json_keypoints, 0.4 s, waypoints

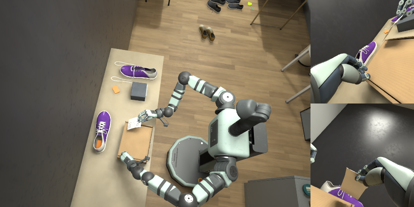R 580 -43 1094, 73 57 -38, 53 -12 84, 0, tips 13 33 104, 18 41 105, 3 42 105, -10 41 101. L 619 175 1056, 2 -30 -95, -88 44 -16, 7, tips 13 -29 105, 17 -50 105, 4 -49 105, -11 -50 103. Base. Camera 539 381 2364, -3 -40 -91, -99 -13 9
{"right": {"points": [491.9, -110.7, 1140.0, 574.4, -41.7, 1085.9, 585.0, -44.0, 1102.7], "thumb": [13.1, 33.2, 104.3], "index": [17.8, 41.0, 105.0], "middle": [2.8, 42.3, 105.4], "ring": [-10.0, 41.0, 100.9]}, "left": {"points": [617.1, 211.3, 1170.8, 607.2, 181.0, 1054.3, 631.3, 168.8, 1058.6], "thumb": [12.8, -29.4, 104.8], "index": [17.4, -49.5, 105.1], "middle": [3.6, -49.3, 105.2], "ring": [-10.7, -49.8, 102.6]}, "base": [0.0, 0.0, 0.000]}

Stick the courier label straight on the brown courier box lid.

{"right": {"points": [488.4, 2.4, 1130.3, 574.2, 72.8, 1083.5, 584.3, 68.7, 1100.3], "thumb": [14.5, 48.1, 98.4], "index": [17.1, 35.2, 102.0], "middle": [3.7, 39.5, 103.3]}, "left": {"points": [630.0, 190.4, 1173.9, 610.9, 172.4, 1056.0, 635.7, 160.4, 1057.1], "thumb": [13.0, -29.8, 104.2], "index": [17.4, -49.7, 105.2], "middle": [3.6, -49.3, 104.6]}, "base": [-0.1, 0.0, 0.000]}
